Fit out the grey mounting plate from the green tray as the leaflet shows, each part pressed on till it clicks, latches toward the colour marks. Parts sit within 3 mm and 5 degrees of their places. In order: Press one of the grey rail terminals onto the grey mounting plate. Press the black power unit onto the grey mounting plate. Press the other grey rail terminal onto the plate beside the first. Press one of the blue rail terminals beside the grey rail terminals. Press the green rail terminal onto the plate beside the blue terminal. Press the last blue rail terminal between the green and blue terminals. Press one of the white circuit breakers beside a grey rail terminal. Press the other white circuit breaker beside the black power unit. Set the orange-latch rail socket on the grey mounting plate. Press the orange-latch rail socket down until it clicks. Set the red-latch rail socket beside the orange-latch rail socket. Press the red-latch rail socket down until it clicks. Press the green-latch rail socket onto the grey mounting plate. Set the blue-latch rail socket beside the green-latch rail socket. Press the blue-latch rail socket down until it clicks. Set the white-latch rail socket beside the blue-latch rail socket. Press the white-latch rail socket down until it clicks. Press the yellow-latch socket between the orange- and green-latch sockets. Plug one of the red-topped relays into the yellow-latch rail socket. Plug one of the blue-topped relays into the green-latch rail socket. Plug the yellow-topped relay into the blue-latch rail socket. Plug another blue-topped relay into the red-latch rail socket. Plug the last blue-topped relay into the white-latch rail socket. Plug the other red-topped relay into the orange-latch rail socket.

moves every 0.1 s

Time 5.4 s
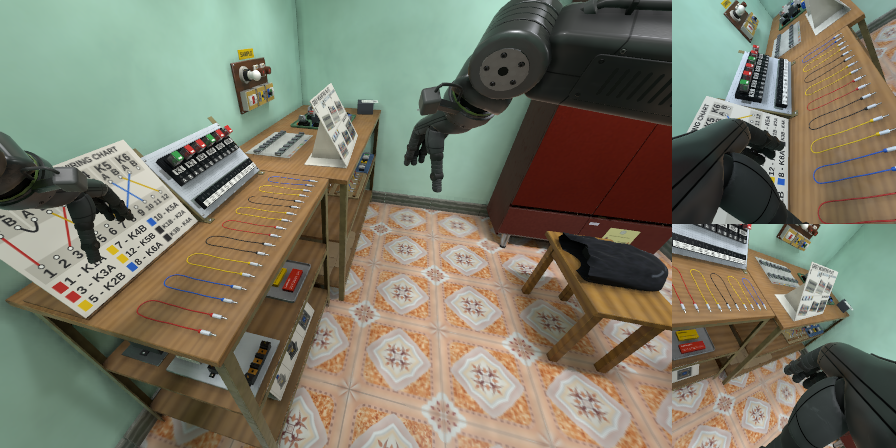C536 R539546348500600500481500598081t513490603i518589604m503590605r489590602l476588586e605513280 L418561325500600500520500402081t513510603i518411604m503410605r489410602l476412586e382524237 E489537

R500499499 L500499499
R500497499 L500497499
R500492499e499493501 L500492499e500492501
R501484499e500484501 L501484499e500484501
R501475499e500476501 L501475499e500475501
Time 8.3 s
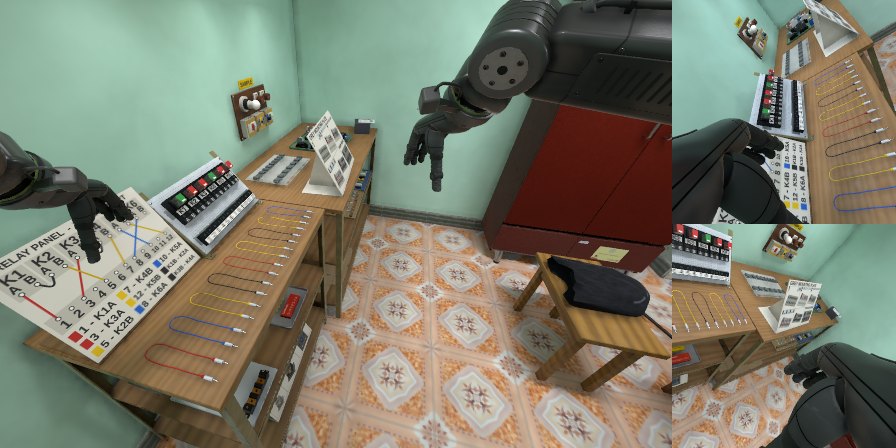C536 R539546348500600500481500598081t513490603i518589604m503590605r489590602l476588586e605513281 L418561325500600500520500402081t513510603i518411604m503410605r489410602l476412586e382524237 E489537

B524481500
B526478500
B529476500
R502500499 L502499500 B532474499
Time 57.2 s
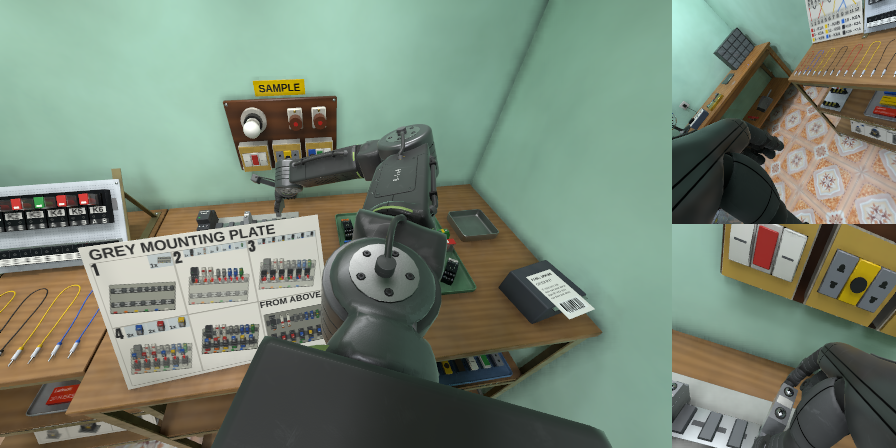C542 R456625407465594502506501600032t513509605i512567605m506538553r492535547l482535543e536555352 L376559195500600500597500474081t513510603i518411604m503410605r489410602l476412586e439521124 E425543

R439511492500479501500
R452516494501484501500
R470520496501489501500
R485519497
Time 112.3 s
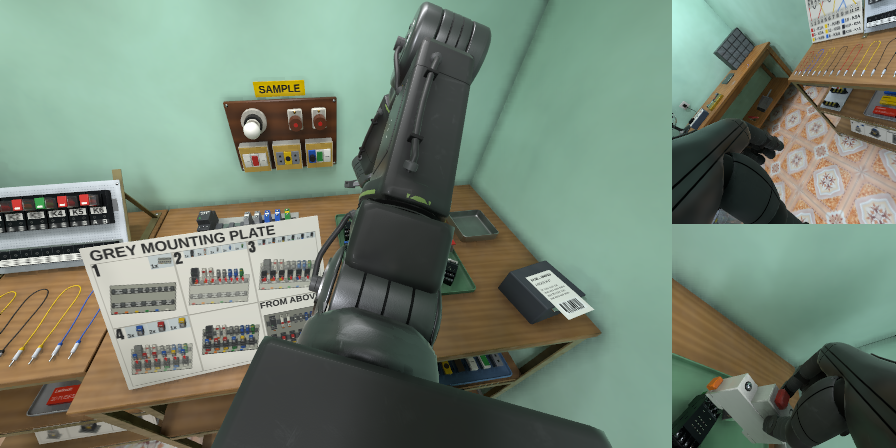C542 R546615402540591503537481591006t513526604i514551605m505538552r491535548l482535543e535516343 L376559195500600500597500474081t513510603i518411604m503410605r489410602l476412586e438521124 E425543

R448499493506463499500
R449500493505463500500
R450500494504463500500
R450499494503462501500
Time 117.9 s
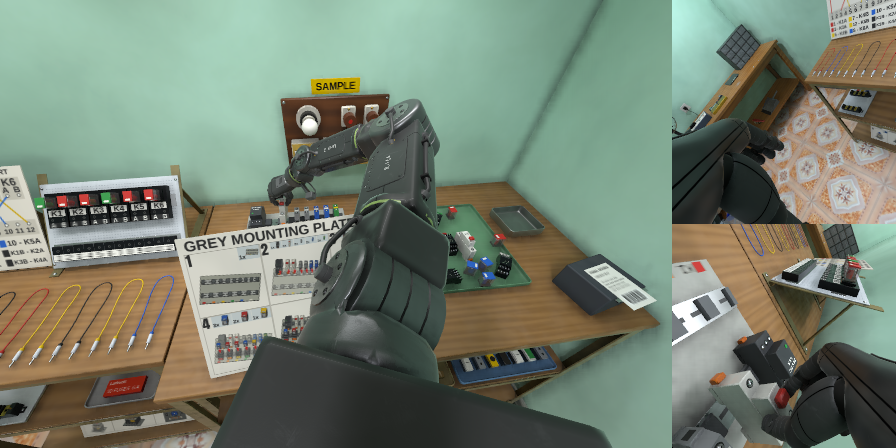C542 R462626407495594535401499488006t514526604i514551605m505538552r491536547l482535543e533546353 L376559195500600500597500474081t513510603i518411604m503410605r489410602l476412586e439521123 E425543

hold
hold
hold
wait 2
R501499500501498499500
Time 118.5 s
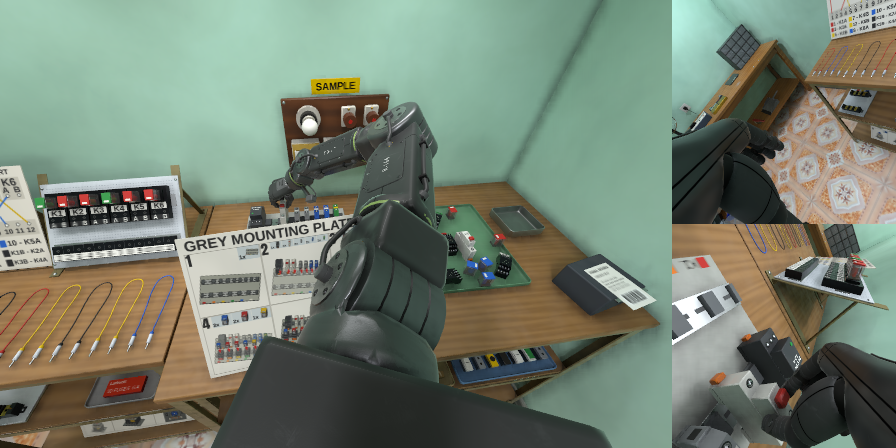C542 R462628408495593535401500488006t514526604i514551605m505538552r491536547l482535543e532548353 L376559195500600500597500474081t513510603i518411604m503410605r489410602l476412586e439521124 E425543

R501499500501497499500t501526489i504475488
R501500500501496499500
R500501500
R501503499
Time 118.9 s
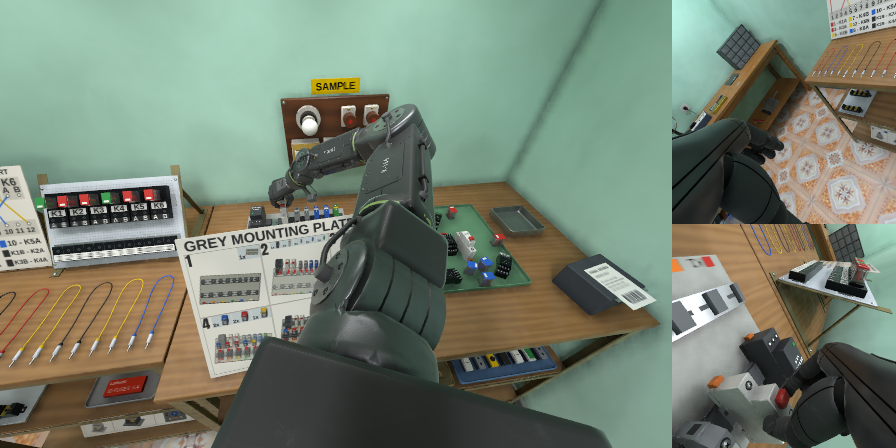C542 R462628408495593536401501484006t513526604i514551605m505538552r491536547l482535543e532548353 L376559195500600500597500474081t513510603i518411604m503410605r489410602l476412586e439521124 E425543

R501505499
R501506499
R501506499
R501506499
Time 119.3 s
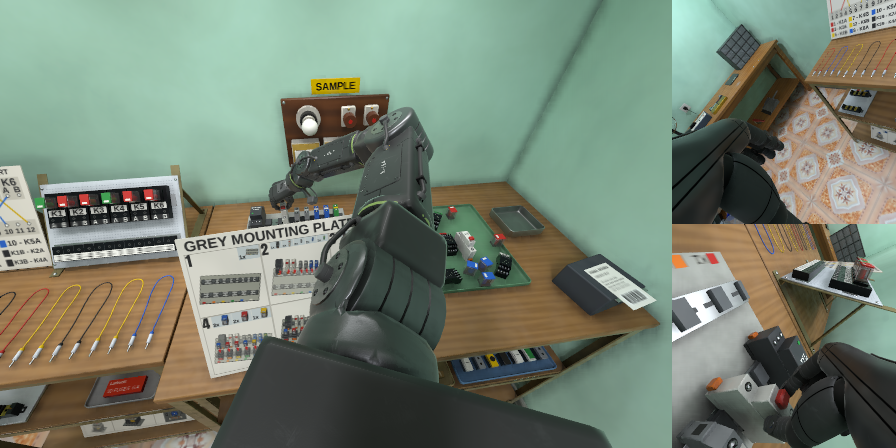C542 R462631408495593536401501484006t512526604i514551605m505538552r491536547l482535543e531550353 L376559195500600500597500474081t513510603i518411604m503410605r489410602l476412586e439521124 E425543

R501506499
R501506499
R501499499
R501498499
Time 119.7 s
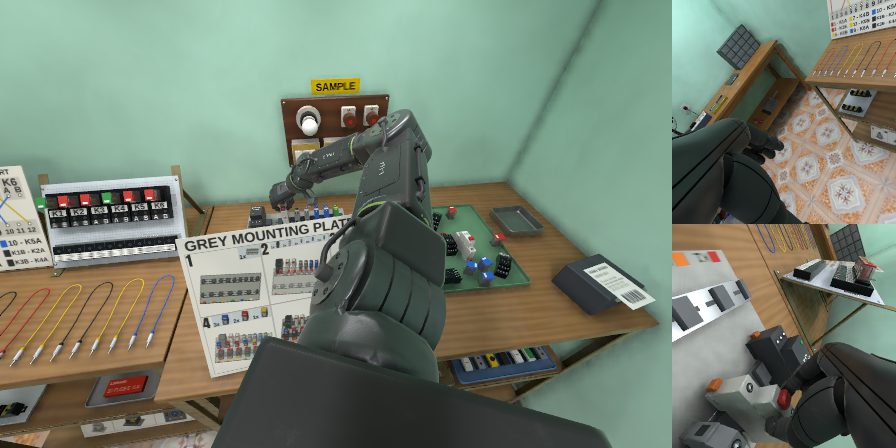C542 R462631409495593536401501484005t511527604i514551605m505538552r491536547l482535543e530551354 L376559195500600500597500474081t513510603i518411604m503410605r489410602l476412586e439521124 E425543

Rt505525490
hold
hold
hold
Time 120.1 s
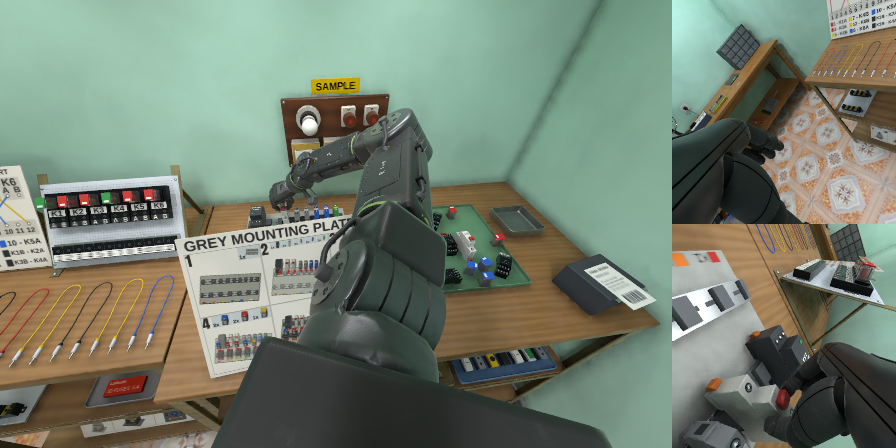C542 R462631408495593536401501484006t512527604i514551605m505538552r491536547l482535543e531550354 L376559195500600500597500474081t513510603i518411604m503410605r489410602l476412586e439521124 E425543

Rt505523491i504477490
Rt502511497i501489496
Rt500499500i501500500
Ri501501500
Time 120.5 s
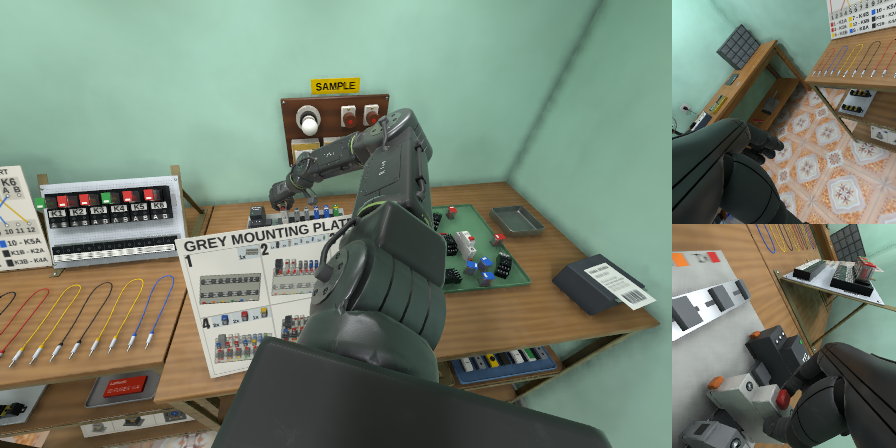C542 R462631408495593536401501484008t512525604i513552606m505538552r491536547l482535543e531550354 L376559195500600500597500474081t513510603i518411604m503410605r489410602l476412586e439521124 E425543

Rt500499500i501501500
Rt500498500i500502500
Rt500496500i500503500
Rt500495500i499505500m500499504r500499503l500500502
Rt500497500m500499505l500499503
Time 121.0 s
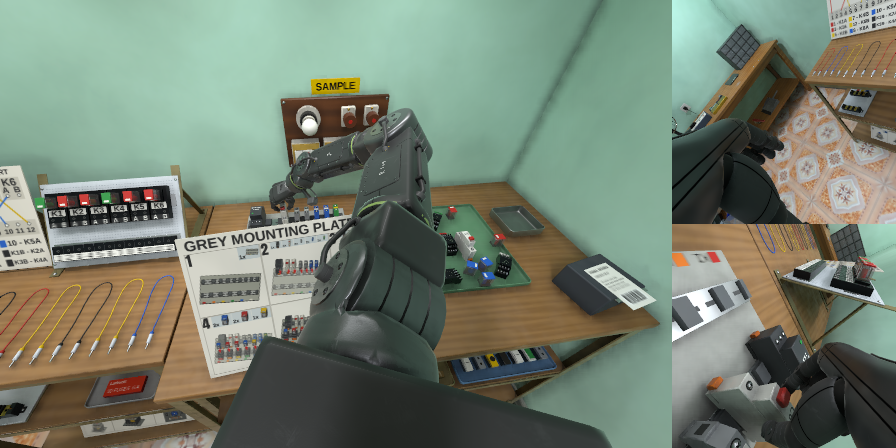C542 R462631408495593536401501484013t512521604i514556606m505538553r491536547l482535543e531550354 L376559195500600500597500474081t513510603i518411604m503410605r489410602l476412586e439521124 E425543

Ri499502500m500500505r500498506l501498505
Rt501500500m500500505r500499503l500499503
R501498499m500499504l500500503
R501497499m500499503r500500502l500500501
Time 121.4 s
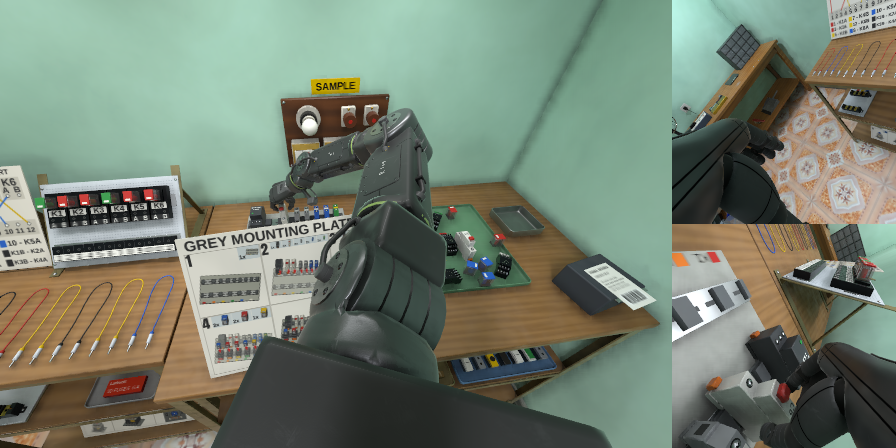C542 R462631408495593536401501484015t512520604i513558606m505537560r491534552l482533548e531550354 L376559195500600500597500474081t513510603i518411604m503410605r489410602l476412586e439521124 E425543

R501494499m500500502r500500503l500500501
R501490499m500500502r500500502l501500501
R501484499r500500502
R501479499
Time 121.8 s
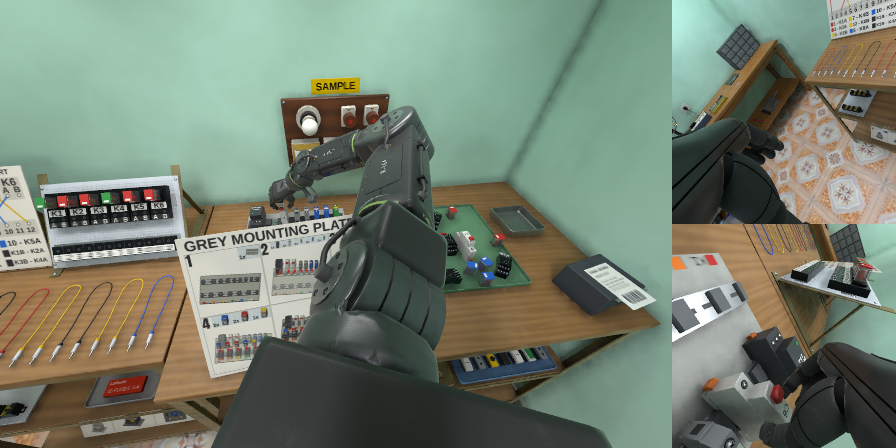C542 R462629408495593536401501484015t513520604i513559606m505536562r491534554l482533549e531549353 L376559195500600500597500474081t513510603i518411604m503410605r489410602l476412586e439521124 E425543

R501476499500500500500l500500501
R500477499
R501482500497501499500
R500489502493502499500
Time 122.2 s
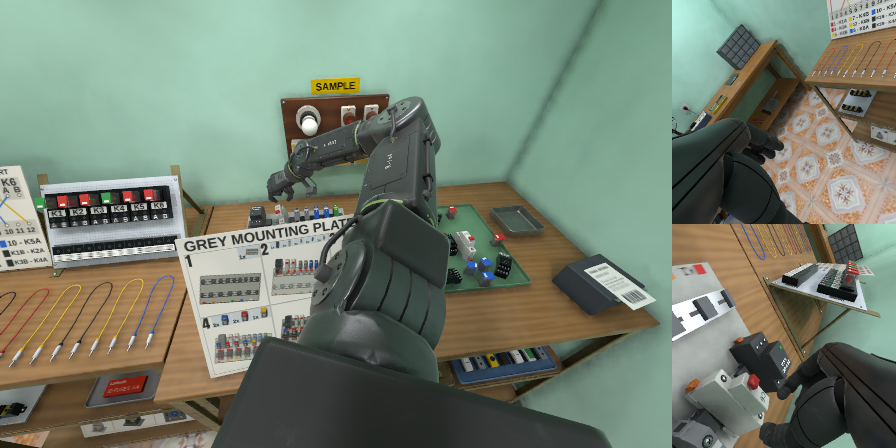C542 R462622408495593535401501484015t513520604i513558606m505536562r492534556l482533550e533545353 L376559195500600500597500474081t513510603i518411604m503410605r489410602l476412586e439521124 E425543

R501495504489503499500
R501498504488503499500
R501499503490502500500
R501499501494501500500
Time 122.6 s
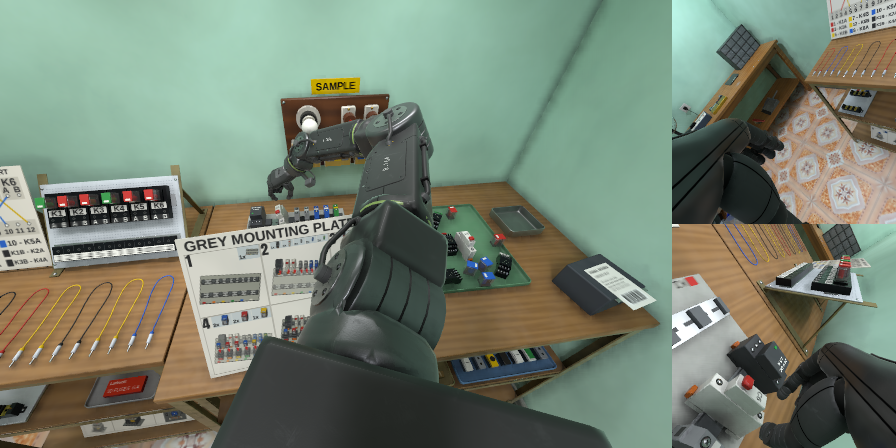C542 R462621409497597524401501487015t513520604i513558606m505536562r492534556l482533550e531548353 L376559195500600500597500474081t513510603i518411604m503410605r489410602l476412586e439521124 E425543

hold
hold
hold
R501498488500505502500i500500499
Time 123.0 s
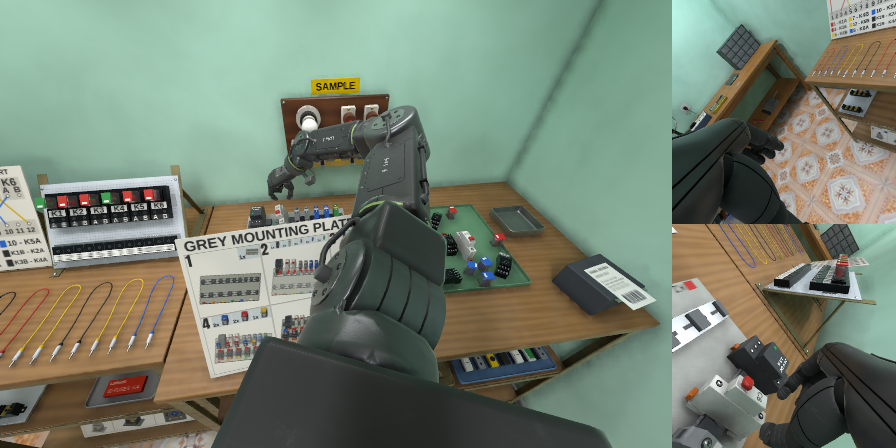C542 R462621409497598522401500487015t513520604i513558606m505536562r492534556l482533550e530549354 L376559195500600500597500474081t513510603i518411604m503410605r489410602l476412586e439521124 E425543

R502498478499511505500t500494500i500506499
R503498473498516507500t500489500i500512500
R503497475497519509500t500485500i500515500
R503497480497521509500t500489500
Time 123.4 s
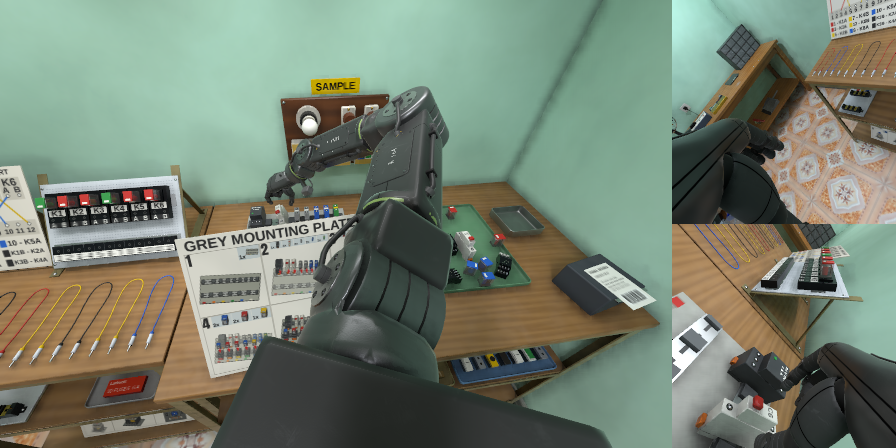C542 R462620402493598521400492505033t513508605i513571605m505536562r492534556l482533550e535541352 L376559195500600500597500474081t513510603i518411604m503410605r489410602l476412586e439521124 E425543

R502498485498523510500i500505500
R501499489498524510500
R500499492499525509500
R499499495499526508500
